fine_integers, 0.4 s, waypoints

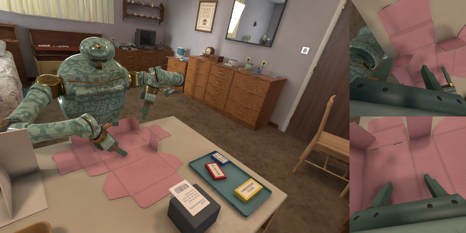R 598 -74 18, 0 66 -75, 100 0 0, 80. L 520 98 121, -7 -23 -97, 84 -54 7, 70. Base. Camera 1230 -381 550, -64 63 -45, 65 75 13
59817,-7404,1823,-17960,-18030,-6815,7971,52018,9835,12083,26052,14040,-2504,7015,0,0,0

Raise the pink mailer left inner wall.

59720,-7141,875,-18023,-18048,-6671,8000,54957,14478,8804,29327,7560,-1311,9218,0,2,1
